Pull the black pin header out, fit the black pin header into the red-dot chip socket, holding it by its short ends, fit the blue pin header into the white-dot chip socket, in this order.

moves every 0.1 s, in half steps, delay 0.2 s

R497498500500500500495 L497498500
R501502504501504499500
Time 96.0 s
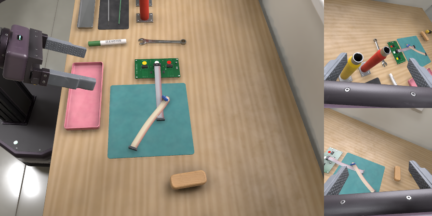C561 R466596326586550513534465412110e350604297 L478608465561556444460461417110e376603532

R504508510503508500489
R509518520507516501500
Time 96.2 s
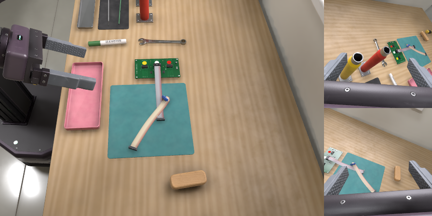C561 R467596326586549512532465412110e350605297 L478608465561556444460461417110e377603532

R517526528511526500484
R522534535513532498500
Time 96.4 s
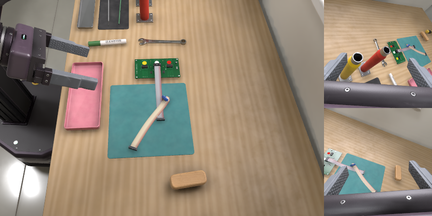C561 R468598328586550509528468409099e351604297 L478608464561556444460461417110e377603532

R523536537513534498495
R522536538516532498500e544516510
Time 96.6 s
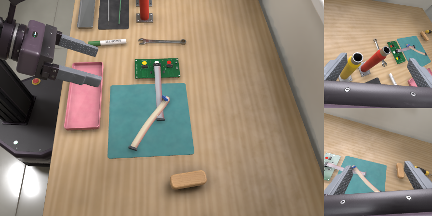C561 R471602332587549501516472405094e354604296 L478608465561556444460461417110e377603532

R522536538516532498494e548530522
R522536538514534500500e550528524
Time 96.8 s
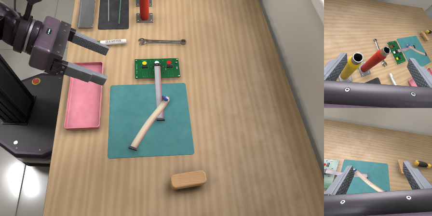C561 R473605335587549494507476403089e356604296 L478608465561556444460461417110e377603532

R520536539514534500495e552510512
R519536538516532501500e559494502
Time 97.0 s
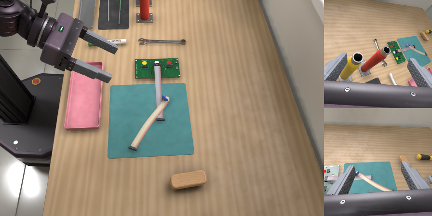C561 R476610340585550484491483402083e364609300 L478608465561556444460461417110e377603532

R516538535514532503494e572488504
R517538534514532503500e577496516
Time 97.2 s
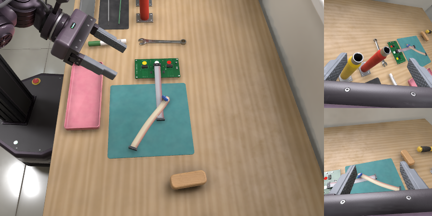C561 R479614345582551476478489403078e370609301 L478608465561556444460461417110e376603532

R517540537516532504495e572510532 L497500500
R517538539517532506500e565520548
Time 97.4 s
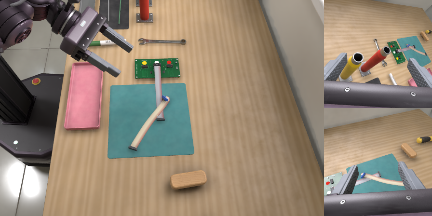C561 R480618348579553470469493405072e374608301 L478608465561556444460461417110e376603532

R516538538517530506495e560524556
R514536537516530507500e551526562 L497498500
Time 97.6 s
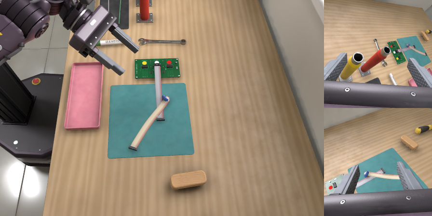C561 R483623353573558462454499411067e386610307 L478608465561556444460461417110e376603532

R514536537517530508494
R514536537517530508500
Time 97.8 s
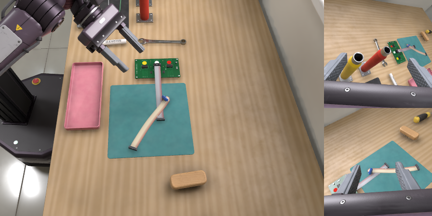C561 R485626356568560459447502415062e389611310 L478608465561556444460461417110e376603532

R514536537518530510495
R514536537518530510500
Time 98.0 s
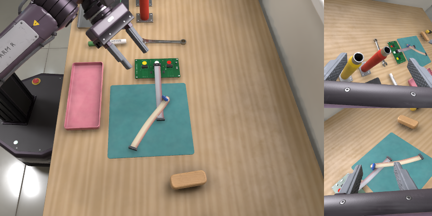C561 R487632361559567454435506425056e396615321 L478608465561556444460461417110e376603532

R513536535518530510495
R512534534520528511500
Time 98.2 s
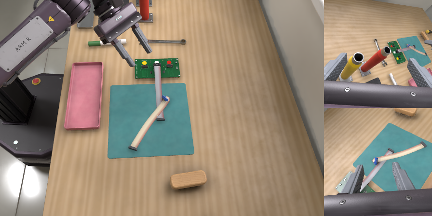C561 R489636365551572453426508433051e400617328 L478608465561556444460461417110e376603532

R512532534520528511494
R513534535520528511500
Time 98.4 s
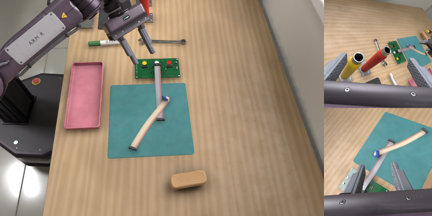C561 R490639368544576453420509440046e402618332 L478608465561556444460461417110e376603532

R513534535518526513495
R513532535518526513500
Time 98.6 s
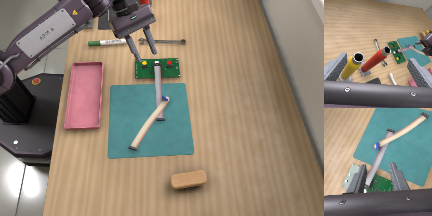C561 R492643372535582454414510450040e404619339 L478608465561556444460461417110e376603532

R512532537520528511500
R512530537520528511500
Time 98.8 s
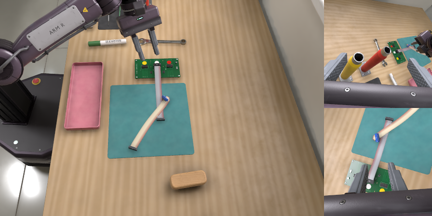C561 R494647376526586457409508460035e407619346 L478608465561556444460461417110e376603532

R512530537520528511500
R512528534518526510500
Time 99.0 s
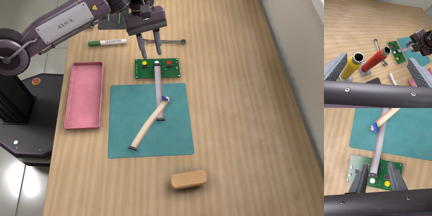C561 R495650381518591461404506471035e409618353 L478608465561556444460461417110e376603532

R510526530517522508500
R507518524513516507500
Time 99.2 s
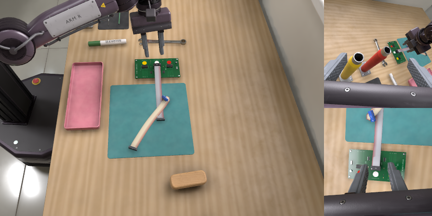C561 R497655386508594468401503485035e413615362 L478608465561556444460461417110e376603532

R503512514507510504500
R500504506504506501500
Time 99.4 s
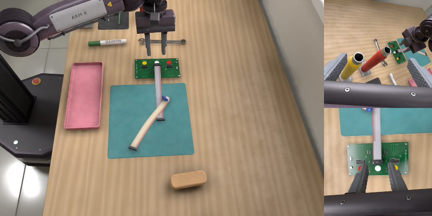C561 R498657389503596472400500491035e414612366 L478608465561556444460461417110e376603532

R497500500
hold
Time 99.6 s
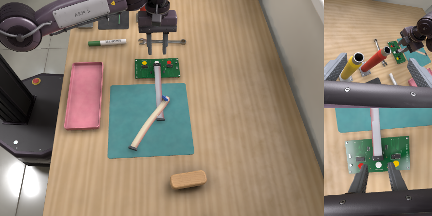C561 R499658390501596473400500493035e415612367 L478608465561556444460461417110e376603532

hold
hold
hold
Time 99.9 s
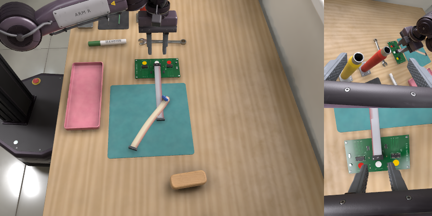C561 R499658390501597474400500494035e415612367 L478608465561556444460461417110e376603532

R497498497
R497496494
hold
R497498497
hold
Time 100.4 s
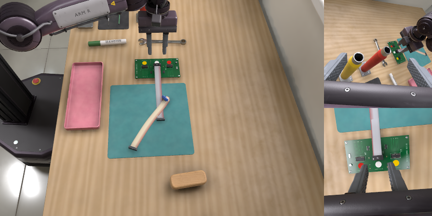C561 R499658390501597474400500494035e415612367 L478608465561556444460461417110e376603532

hold
R497508497
R497522492
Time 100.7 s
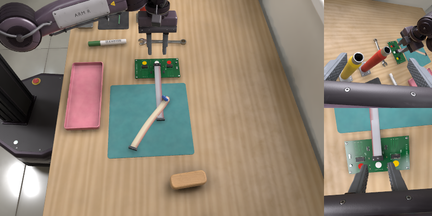C561 R499658389501597474400500494035e415612367 L478608465561556444460461417110e376603532

R498536487
R500546483
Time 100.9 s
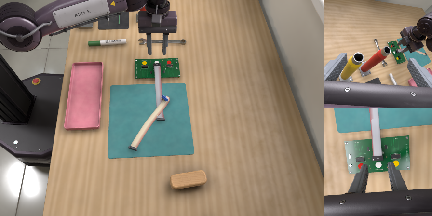C561 R499659389501597474400500494035e414612367 L478608465561556444460461417110e376603532

R498540484
R497528489
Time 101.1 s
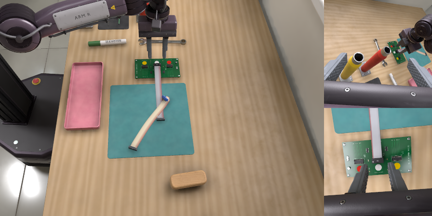C561 R499662388501597474400500494035e414612367 L478608465561556444460461417110e376603532

R499514493
hold
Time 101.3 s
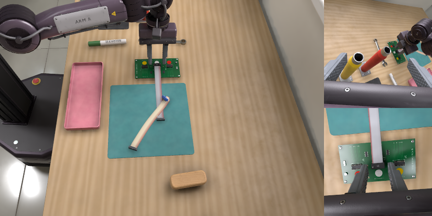C561 R499668386501597474400499494035e414613366 L478608465561556444460461417110e376603532

R497498497
R497498497501500499465
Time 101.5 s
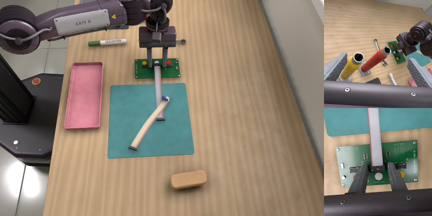C561 R499670386501597474400499494035e414613366 L478608465561556444460461417110e376603532

hold
R497498500
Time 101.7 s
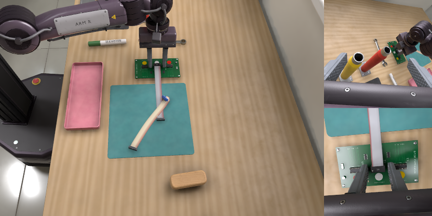C561 R499670386501597474400500494035e414613366 L478608465561556444460461417110e376603532

hold
hold
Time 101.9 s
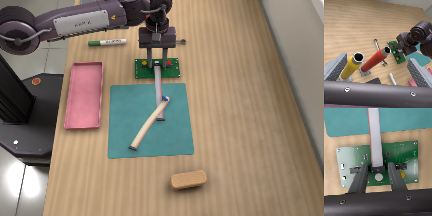C561 R499670386502597474400500494035e413613366 L478608465561556444460461417110e376603532

hold
hold
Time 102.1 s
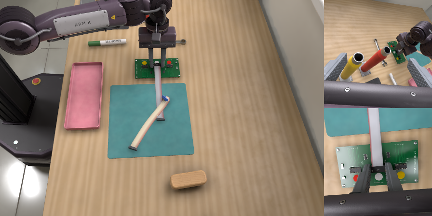C561 R499670386502597474400500494024e413613366 L478608465561556444460461417110e376603532

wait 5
R497494500
R497490500
R497484500
R497480500
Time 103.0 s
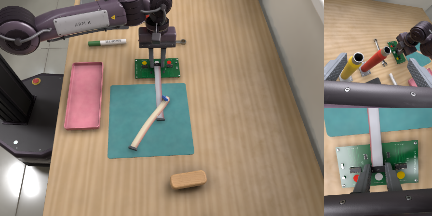C561 R499670386502597474400500494024e413613366 L478608465561556444460461417110e376603532

R497476500
R497476500
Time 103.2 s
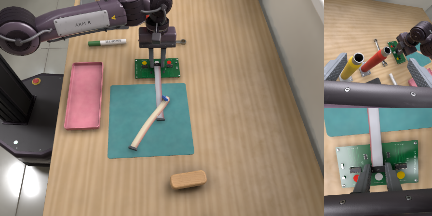C561 R499670386501597475400500494024e413614366 L478608465561556444460461417110e376603532

hold
hold
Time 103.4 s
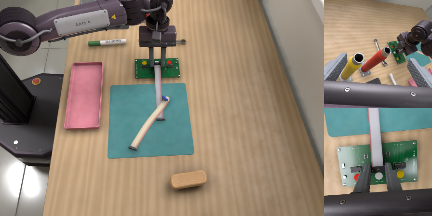C561 R499667386502597475400500494024e413614366 L478608465561556444460461417110e376603532

hold
R497500497
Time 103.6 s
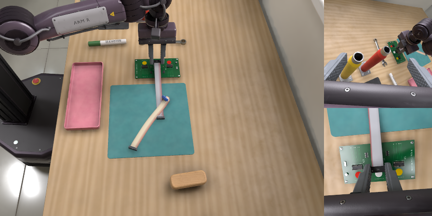C561 R499666386502597475400500494024e414613366 L477608465561556444460461417110e376603532

hold
R500498497
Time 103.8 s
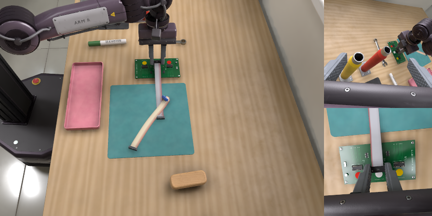C561 R499666386502597475400500494024e414613366 L478608465561556444460461417110e376603532

R511500500
R527498501
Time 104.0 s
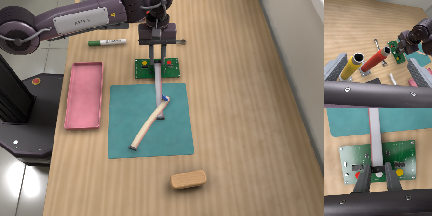C561 R499666386502597474400500494024e414613366 L478608465561556444460461417110e376603532

R541498501
R541500501
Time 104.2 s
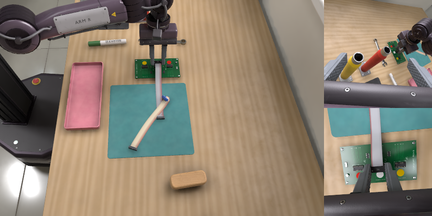C561 R501666387502597474400500494024e417610367 L478608465561556444460461417110e376603532

R527504501
R511506500
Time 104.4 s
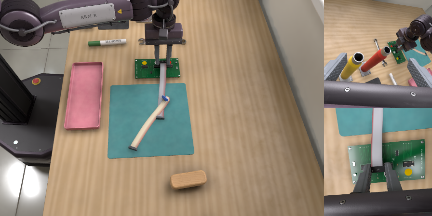C561 R506667387501597474400500494024e421603370 L478608465561556444460461417110e376603532

hold
R497498497
